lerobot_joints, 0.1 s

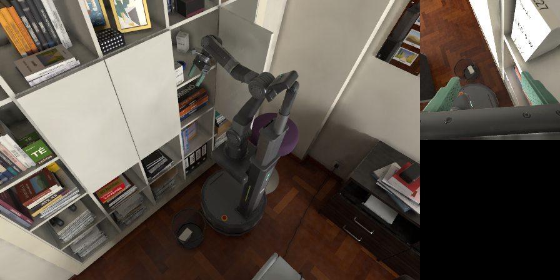R joints -2 -4 77 33 98 -61, 371 78 1293, 11 55 -83, 95 -30 -8, 94. Torso joints 443. Camera -512 827 2237, 43 -43 -79, -69 -72 2
{"j1.pos": -1.9, "j2.pos": -4.4, "j3.pos": 76.5, "j4.pos": 33.4, "j5.pos": 97.7, "j6.pos": -61.5, "grip.pos": 85, "t1.pos": 443.5}

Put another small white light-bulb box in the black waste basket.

{"j1.pos": 1.1, "j2.pos": -0.9, "j3.pos": 71.8, "j4.pos": 35.2, "j5.pos": 95.3, "j6.pos": -61.8, "grip.pos": 85, "t1.pos": 443.5}
